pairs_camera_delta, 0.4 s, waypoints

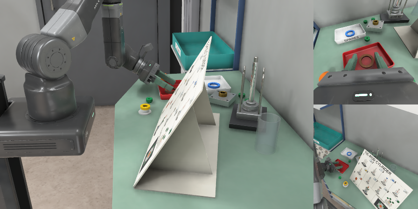R 54 -76 1299, 86 51 6, -19 43 -88, 53. Base. Camera 531, -2 -90 -44

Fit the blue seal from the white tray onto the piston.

position x=+29 y=-41 z=-9 rotation rx=+0.2 ry=+0.4 rz=+0.3 | base forward=+0 left=+0 turn_left=+0.0
